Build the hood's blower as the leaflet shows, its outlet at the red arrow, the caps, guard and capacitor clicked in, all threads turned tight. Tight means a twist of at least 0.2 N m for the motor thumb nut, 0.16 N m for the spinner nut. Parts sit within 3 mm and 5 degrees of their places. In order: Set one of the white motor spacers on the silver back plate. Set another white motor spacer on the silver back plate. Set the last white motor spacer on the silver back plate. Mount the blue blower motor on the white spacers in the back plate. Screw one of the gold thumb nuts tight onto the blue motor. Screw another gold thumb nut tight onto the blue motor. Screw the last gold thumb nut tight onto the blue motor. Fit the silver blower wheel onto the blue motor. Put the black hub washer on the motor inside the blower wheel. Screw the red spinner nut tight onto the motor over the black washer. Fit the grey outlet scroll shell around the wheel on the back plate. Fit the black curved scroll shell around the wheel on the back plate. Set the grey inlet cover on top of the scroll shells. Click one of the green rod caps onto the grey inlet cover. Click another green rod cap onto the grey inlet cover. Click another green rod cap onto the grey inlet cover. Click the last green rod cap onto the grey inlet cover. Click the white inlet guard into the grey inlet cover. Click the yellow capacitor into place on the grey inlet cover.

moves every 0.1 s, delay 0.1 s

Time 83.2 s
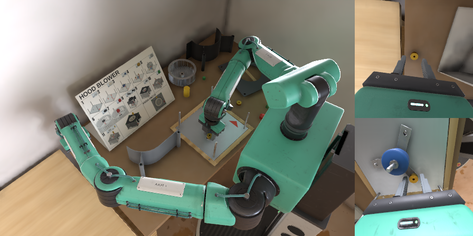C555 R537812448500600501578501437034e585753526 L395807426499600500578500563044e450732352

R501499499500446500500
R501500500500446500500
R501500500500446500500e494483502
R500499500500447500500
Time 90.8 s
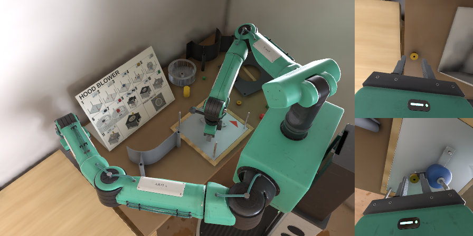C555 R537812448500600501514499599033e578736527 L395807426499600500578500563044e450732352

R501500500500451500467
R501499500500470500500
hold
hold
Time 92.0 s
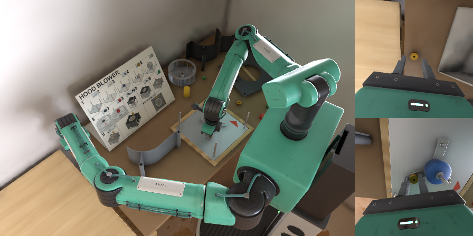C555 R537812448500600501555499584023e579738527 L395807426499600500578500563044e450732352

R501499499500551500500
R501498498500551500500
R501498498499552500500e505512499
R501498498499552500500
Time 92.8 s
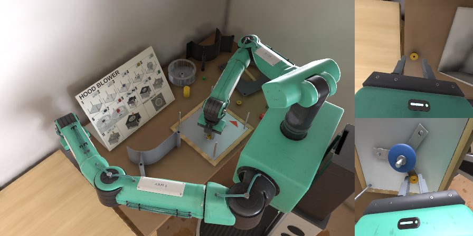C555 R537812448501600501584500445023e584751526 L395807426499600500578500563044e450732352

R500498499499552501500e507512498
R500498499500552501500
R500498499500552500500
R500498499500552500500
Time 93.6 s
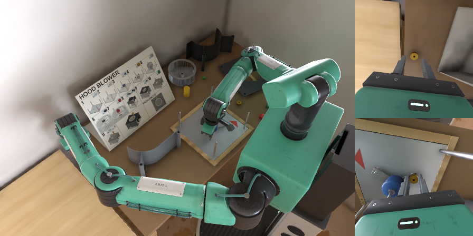C555 R537812448500600501446501416024e589764523 L395807426499600500578500563044e450732352

R501498499500553500500
R500499499499553500500
R500499499499553500500e506516493
R500499499500553500500
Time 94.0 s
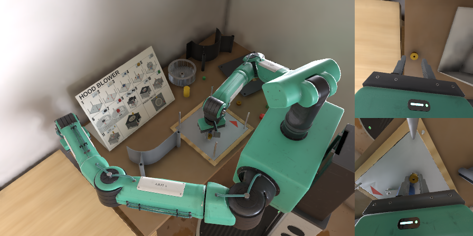C555 R537812448500600500402500479025e592772520 L395807426499600500578500563044e450732352

R500499499500549500500
R500499499500531500500
hold
R500500499500502501500
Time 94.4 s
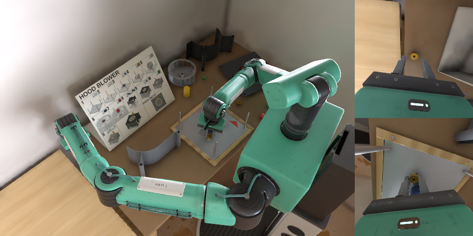C555 R537812448500600500406500534024e594778517 L395807426499600500578500563044e450732352

hold
hold
R500500500500500500510
hold
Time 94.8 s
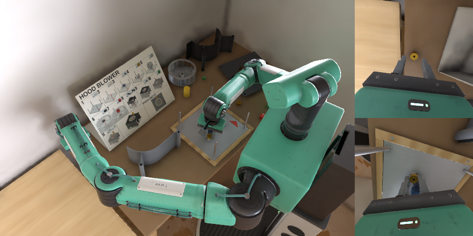C555 R537812448500600500406500535034e594778517 L395807426499600500578500563044e450732352

hold
hold
R502499499
hold
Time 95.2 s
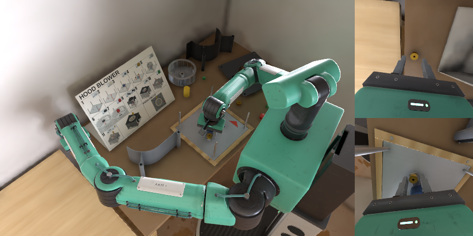C555 R536812448500600500406500535034e594778517 L395807426499600500578500563044e450732352

hold
hold
R501488500
R501475500
R501463501500498500500e484475510
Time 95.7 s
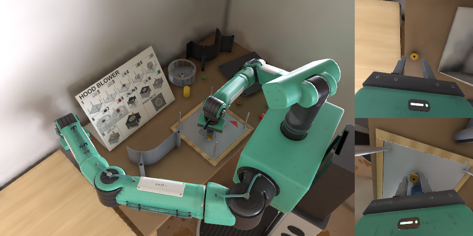C555 R537810448500600500406500535034e593778517 L395807426499600500578500563044e450732352

R503456503500493500500e481454520
R509458510501481500500e492439528
R515465517501470500500e509442527
R519477522500463500500e526461521
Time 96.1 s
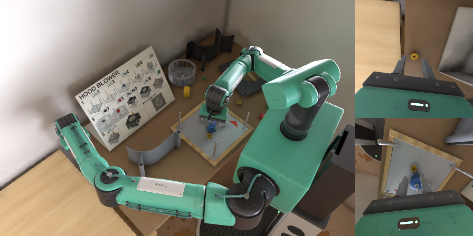C555 R538793450500600501402500521034e588760524 L395807426499600500578500563044e450732352

R520491523500459499500e535480516
R519501523500458499500e538489512
R518507523500459500500e542492510
R519510523500459500500e544493508
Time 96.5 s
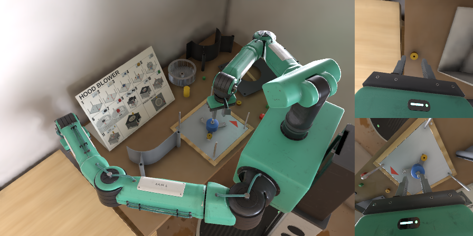C555 R546788460500600501407500463034e601748532 L395807426499600500578500563044e450732352

R519511523500458500503e543491505
R519511523500458500500e542490503
R519511523500459500500e542490501
R519512523500459500500e541490499
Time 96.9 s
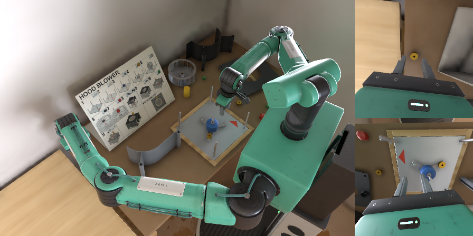C555 R556793472500600500454500411037e625743534 L395807426499600500578500563044e450732352

R519512523501458500503e539489498
R519511522501458501500e538488496
R518511522500458500500
R518512522500459500500
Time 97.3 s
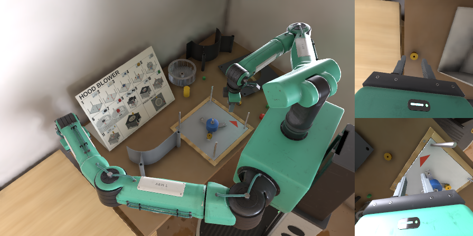C555 R564799482500600500516500401040e643738532 L395807426499600500578500563044e450732352

R518512523500459500504
R519512523500458500500
R519511523500458500500
R518511522500459500500
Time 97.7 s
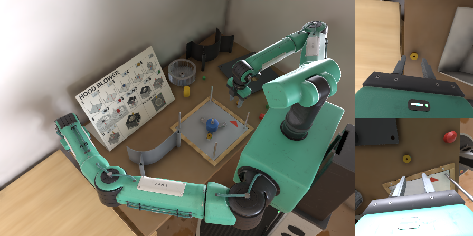C555 R572805492501600500571500429044e657732528 L395807426499600500578500563044e450732352

R516510520500463500500
R510506511500478500500
R504501503
R500499499501499500500
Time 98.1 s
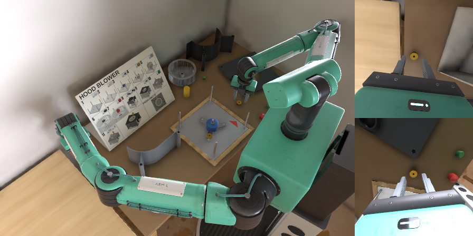C555 R578808499501600500593499464044e663730525 L395807426499600500578500563044e450732352

hold
hold
R500507499500491500500
R499516500500483500500
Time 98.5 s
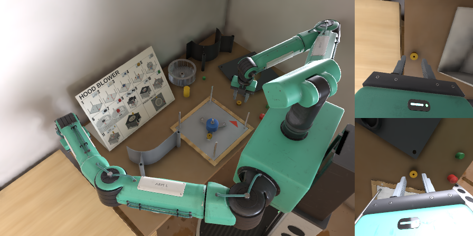C555 R578808499501600500594499465044e663730525 L395807426499600500578500563044e450732352

R499519500500487500500
R500516499500495500460
R501509498500499501460
R501502498500500501460
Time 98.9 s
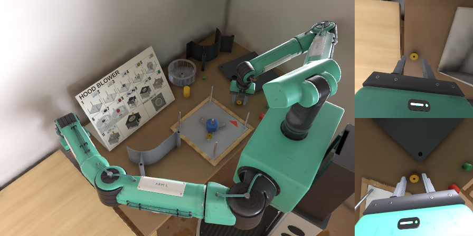C555 R577816499501600500598499482043e661732526 L395807426499600500578500563044e450732352

R501499499500500500477
hold
hold
hold
R498489498500499500500
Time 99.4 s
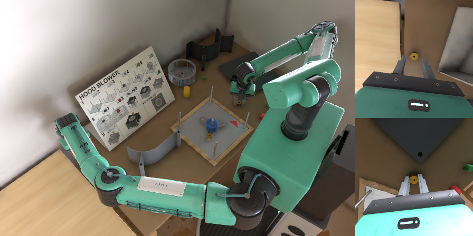C555 R578817499501600500598499482023e661732526 L395807426499600500578500563044e450732352

R494480496500496500500
R482477488501488500500
R468478480501479500500e461512515
R459481475500473500500
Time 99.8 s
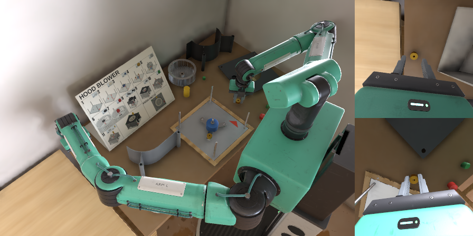C555 R574810497500600500600500491023e658733527 L396807426499600500578500563044e450732352

R455484474500471500500
R455487473500471500500
R456487473500471500500
R458490474500472500500
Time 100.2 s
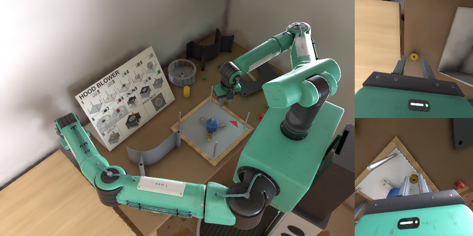C555 R552803485501600500592499538023e626741534 L395807426499600500578500563044e450732352

R459494475500473501500e442505499
R463502477500476501500e449506496
R469510481500480501500
R482517488500487500500
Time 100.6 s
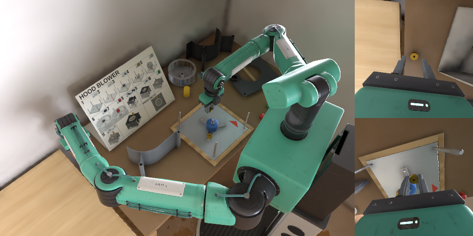C555 R536801476500600501574499568023e608743534 L395807426499600500578500563044e450732352

R493518495500494500500
R499511498
hold
hold
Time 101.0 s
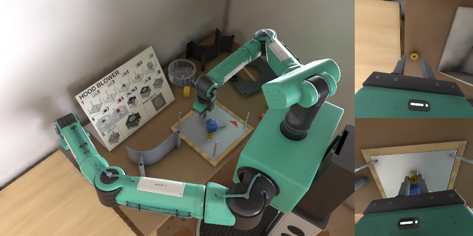C555 R530808473501600500564499577023e601747532 L395807426499600500578500563044e450732352

hold
R501503500
R501507500
R501508499
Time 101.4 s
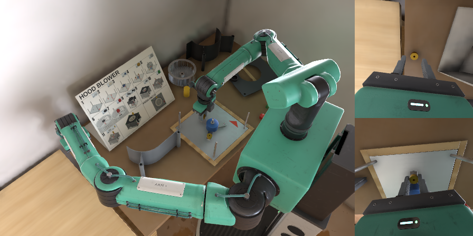C555 R531809473501600500564499576023e601748532 L395807426499600500578500563044e450732352

R500505499
R500503499
hold
hold
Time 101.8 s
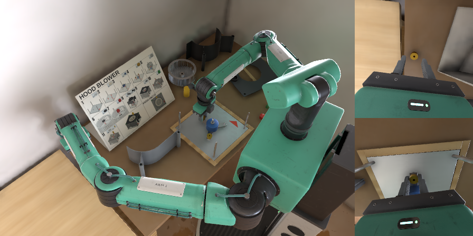C555 R531811473501600501565499576023e601749532 L395807426499600500578500563044e450732352

R501501499500521501500
R501501499500543501500
R501501499500550500500
R500501499500551500500
